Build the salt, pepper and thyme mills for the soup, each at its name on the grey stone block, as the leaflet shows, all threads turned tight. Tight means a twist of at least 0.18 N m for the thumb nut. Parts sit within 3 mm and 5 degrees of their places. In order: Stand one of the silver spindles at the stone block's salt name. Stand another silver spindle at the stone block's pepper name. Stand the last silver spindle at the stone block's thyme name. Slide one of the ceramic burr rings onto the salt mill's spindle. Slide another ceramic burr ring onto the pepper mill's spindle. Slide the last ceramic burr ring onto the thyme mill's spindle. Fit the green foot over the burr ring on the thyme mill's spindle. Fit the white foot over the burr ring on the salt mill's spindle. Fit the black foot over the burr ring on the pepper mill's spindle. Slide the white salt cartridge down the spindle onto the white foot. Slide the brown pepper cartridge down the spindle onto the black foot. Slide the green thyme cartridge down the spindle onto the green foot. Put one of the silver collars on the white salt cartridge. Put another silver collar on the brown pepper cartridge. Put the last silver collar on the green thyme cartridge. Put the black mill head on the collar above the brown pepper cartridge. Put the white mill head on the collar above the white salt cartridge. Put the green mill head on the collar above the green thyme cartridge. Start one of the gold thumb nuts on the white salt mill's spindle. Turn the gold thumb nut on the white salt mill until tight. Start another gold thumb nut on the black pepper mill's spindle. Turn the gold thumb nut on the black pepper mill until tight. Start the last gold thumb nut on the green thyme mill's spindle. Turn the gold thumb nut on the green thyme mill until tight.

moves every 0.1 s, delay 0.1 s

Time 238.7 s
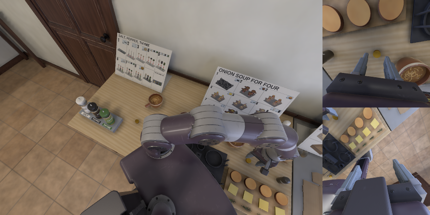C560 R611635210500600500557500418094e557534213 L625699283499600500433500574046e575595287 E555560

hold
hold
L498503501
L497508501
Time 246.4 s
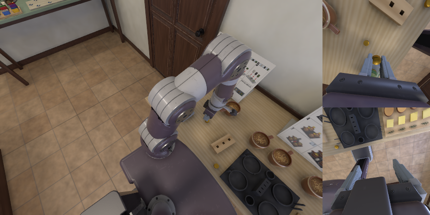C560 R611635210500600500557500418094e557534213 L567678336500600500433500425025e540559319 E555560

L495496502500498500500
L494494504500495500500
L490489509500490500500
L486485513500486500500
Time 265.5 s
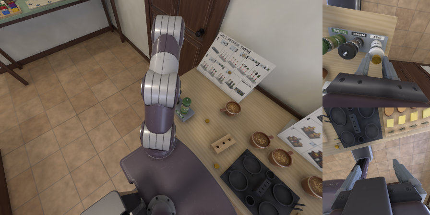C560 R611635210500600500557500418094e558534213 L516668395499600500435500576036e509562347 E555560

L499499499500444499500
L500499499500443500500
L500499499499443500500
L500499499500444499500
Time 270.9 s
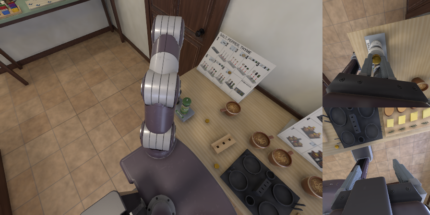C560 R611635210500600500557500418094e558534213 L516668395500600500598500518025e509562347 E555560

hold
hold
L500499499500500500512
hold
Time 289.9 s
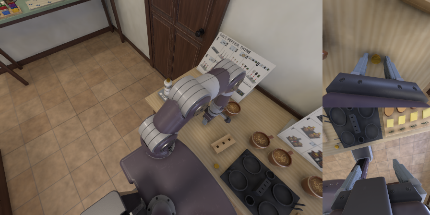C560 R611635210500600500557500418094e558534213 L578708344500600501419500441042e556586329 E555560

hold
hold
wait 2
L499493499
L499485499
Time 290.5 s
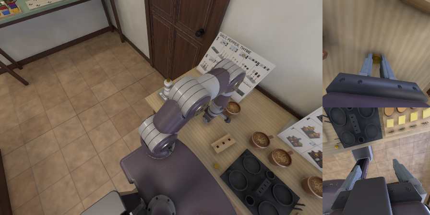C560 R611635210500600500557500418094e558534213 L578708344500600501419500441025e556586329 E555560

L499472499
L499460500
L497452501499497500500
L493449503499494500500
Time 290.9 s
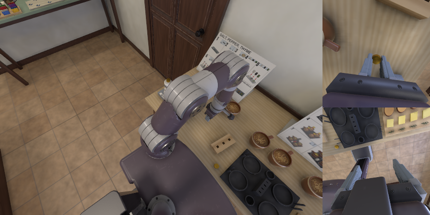C560 R611635210500600500557500418094e558534213 L577695344501600501420501441025e553577327 E555560

L487454507500489501500
L481463509500484501500
L478473511499481501500
L478479511499481500500
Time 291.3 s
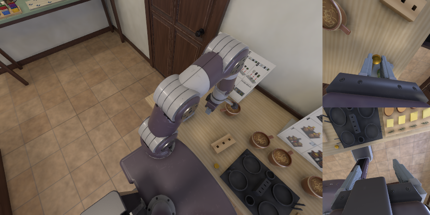C560 R611635210500600500557500418094e558534213 L572677347501600501432501427025e544562324 E555560

L478483511500481500500
L478483511500481501500
L478483511500481501500
L478483510500481500500
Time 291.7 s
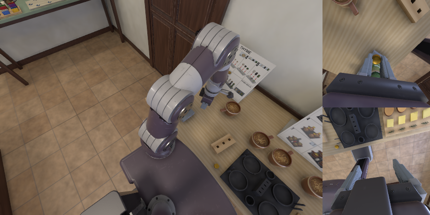C560 R611635210500600500557500418094e558534213 L563670352500600500454500411025e535556324 E555560

L478483511500481500500
L478483511500481501500
L477485511500481501500
L477488512500482500500
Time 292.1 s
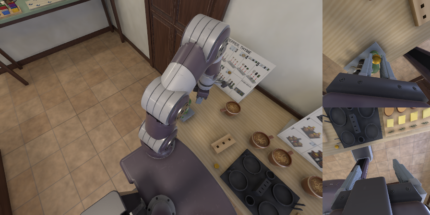C560 R611635210500600500557500418094e558534213 L554663356500600500480500402025e528551324 E555560

L476492512500482500500
L475495512500481501500
L474498513500481501500
L474500514500481500500
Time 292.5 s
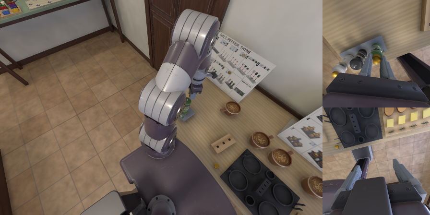C560 R611635210500600500557500418094e558534213 L544660361500600500508500400025e522549325 E555560

L473501513501481500500
L473501513501481501500
L474502513500481501500
L474502513500482500500
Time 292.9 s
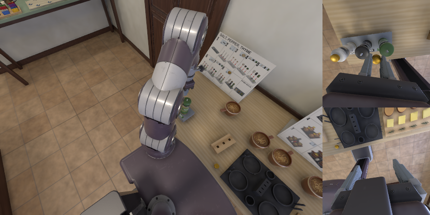C560 R611635210500600500557500418094e558534213 L533661367500600500535500406025e517549327 E555560

L476501513501483500500
L478501511501485501500
L484501508500489501500
L490500504500493500500
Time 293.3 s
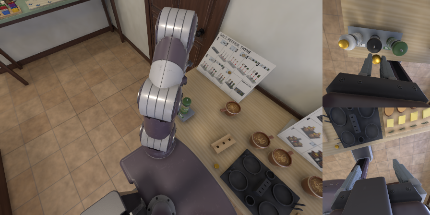C560 R611635210500600500557500418094e558534213 L524662372500600500555500417025e512550331 E555560

L495499502500496500500
hold
hold
hold
hold
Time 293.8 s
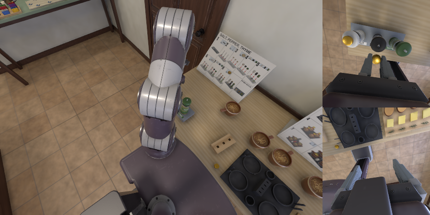C560 R611635210500600500557500418094e558534213 L522662373500600500560500420025e511550332 E555560

hold
L501499499
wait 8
L503500502
L507501504
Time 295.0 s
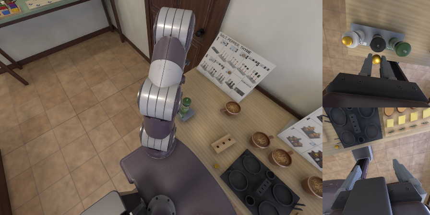C560 R611635210500600500557500418094e558534213 L523662373500600500560500420025e511550332 E555560

L512502508
L515503510
L511504507
L505505503501500500500
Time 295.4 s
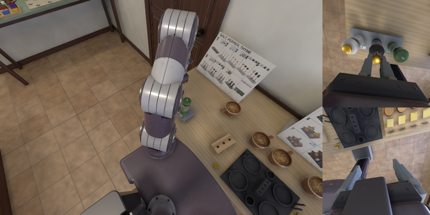C560 R611635210500600500557500418094e558534213 L528663377500600500559500420025e514553334 E555560

L501503500
hold
hold
hold
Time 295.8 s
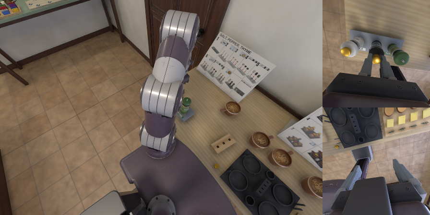C560 R611635210500600500557500418094e558534213 L528665377500600501560500420025e515554335 E555560

hold
L500501499
L500504499
L500505499
L499504500
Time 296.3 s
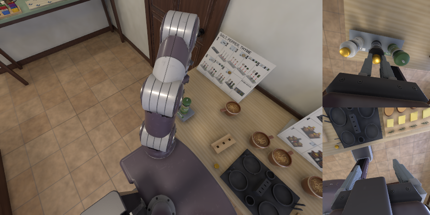C560 R611635210500600500557500418094e558534213 L528666377500600500560500420025e515554336 E555560

L499504500
L500504499
L500499499
hold
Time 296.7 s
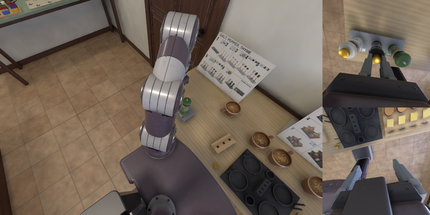C560 R611635210500600500557500418094e558534213 L528667377500600501560501420025e515555337 E555560

hold
hold
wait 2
L500499499500504500500
L500499499500522500500
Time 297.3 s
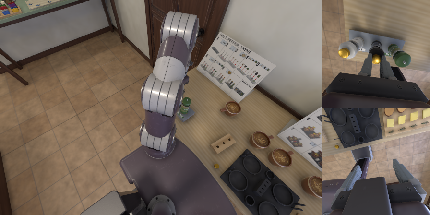C560 R611635210500600500557500418094e558534213 L528667377500600501560501420025e515555337 E555560

L500499499500541500500
L500499499500550500500
L500499499500552500500
L500499499500553501500
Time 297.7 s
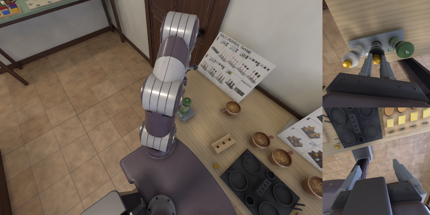C560 R611635210500600500557500418094e558534213 L528667377500600501514501401025e515555337 E555560

L500499499500553501500
L500499499500552501500
L500499499500552500500
L500499499500553500500
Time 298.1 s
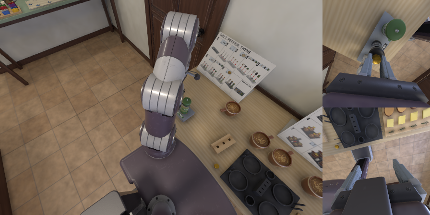C560 R611635210500600500557500418094e558534213 L528667377500600500441500420025e515555337 E555560

L500499499500553501500
L500499499501553501500
L499499499501553500500
L499499499500553500500
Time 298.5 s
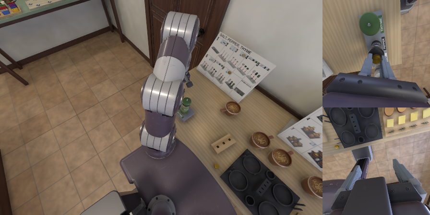C560 R611635210500600500557500418094e558534213 L529667377500600500401500485025e515555337 E555560

L500499499500552501500
L500499499501552501500
L500499499501553501500
L499499500500553501500
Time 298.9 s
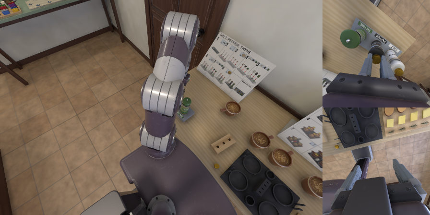C560 R611635210500600500557500418094e558534213 L529667377500600500419500558025e515555337 E555560

L499499500500553501500
L500499500501553501500
L500499499501553501500
L500499500501552500500
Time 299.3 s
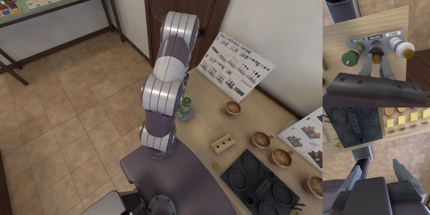C560 R611635210500600500557500418094e558534213 L528667377500600500483500599025e515555337 E555560

L499499500501552500500
L500499500502553500500
L500499500502553500500
L500500500501553500500
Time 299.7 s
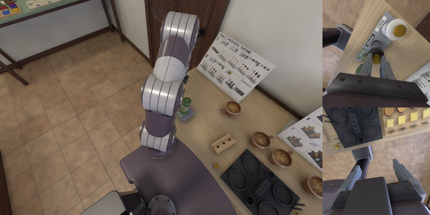C560 R611635210500600500557500418094e558534213 L528667377500600500557500582025e515555337 E555560

L500500499501553500500
L500500499501552500500
L500500499501549500500
L500500499500531500500
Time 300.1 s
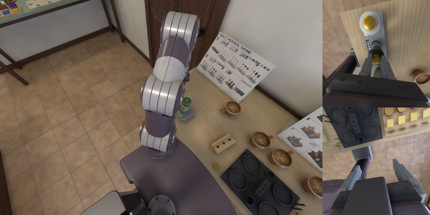C560 R611635210500600500557500418094e558534213 L528667377500600501598500518025e515555337 E555560

L500500499500512500500
hold
hold
L500500499499500500511
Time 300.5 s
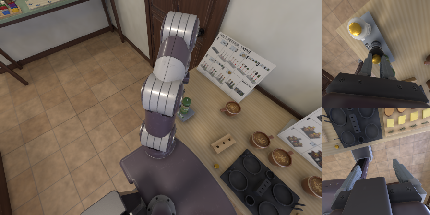C560 R611635210500600500557500418094e558534213 L528667377500600501600500490025e515555337 E555560

hold
L500500499500500500500
L500499500
L500498500500496500500
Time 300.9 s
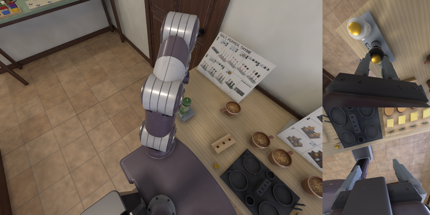C560 R611635210500600500557500418094e558534213 L528668377500600500600500490036e515555337 E555560

L499499499500477500500
L499499499500456499500
L500499499500446499500
L500499499500444499500
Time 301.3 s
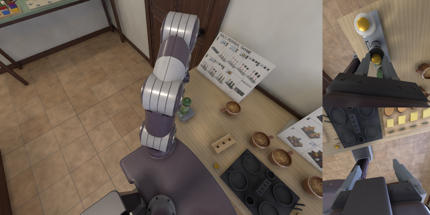C560 R611635210500600500557500418094e558534213 L528668377500600500597500523036e515555337 E555560

L500500499500443500500
L500499500499443500500
L500499500499444499500
L499499499500444499500
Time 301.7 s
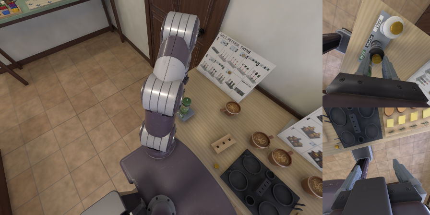C560 R611635210500600500557500418094e558534213 L529668377500600500549500587036e516555337 E555560

L499499499500443500500
L500499499500443500500
L500500499500444499500
L500500499500444499500
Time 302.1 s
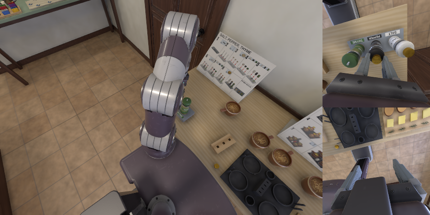C560 R611635210500600500557500418094e558534213 L528667377500600501468499595036e516555337 E555560

L500499500499444499500
L500499500499444499500
L499499499500443499500
L499499499500443500500
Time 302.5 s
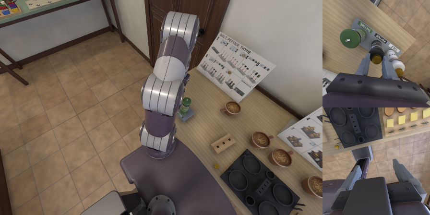C560 R611635210500600500557500418094e558534213 L529668377500600500409500541036e515555337 E555560

L500499499500444499500
L500499499500444499500
L500499499500444499500
L500499499500444499500
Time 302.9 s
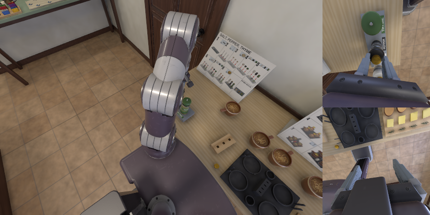C560 R611635210500600500557500418094e558534213 L528668377500600501409500459036e515555337 E555560

L500500499500443499500
L500500499499443499500
L500499499499444499500
L499499500500444500500
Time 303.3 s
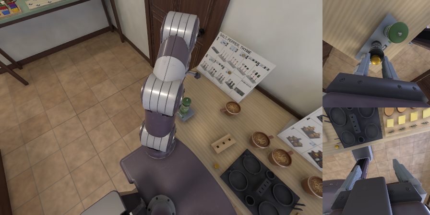C560 R611635210500600500557500418094e558534213 L529668377500600500469500405036e515555337 E555560

L499499500500444500500
L500499499500443499500
L500499499500443499500
L500499499500448500500
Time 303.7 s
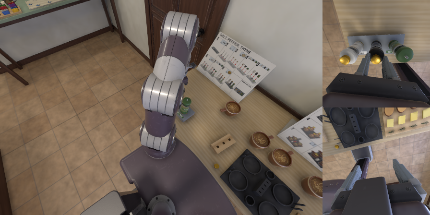C560 R611635210500600500557500418094e558534213 L528668377500600500549500413036e515555337 E555560

L500499499500467500500
hold
L499500499500498500500
L499500499500500500476
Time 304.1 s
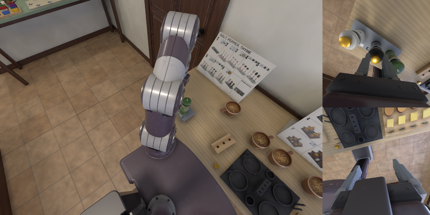C560 R611635210500600500557500418094e558534213 L529668377500600500585500448036e515555337 E555560

hold
L500499500
hold
hold
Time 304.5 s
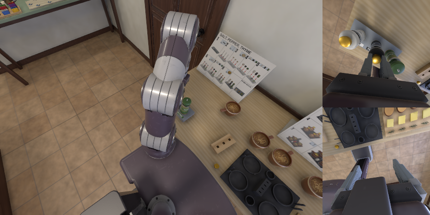C560 R611635210500600500557500418094e558534213 L528668377500600500585500448025e515555337 E555560

hold
L500499499501523500500
L500499499501546501500
L500499499501556501500
L500499500500557501500
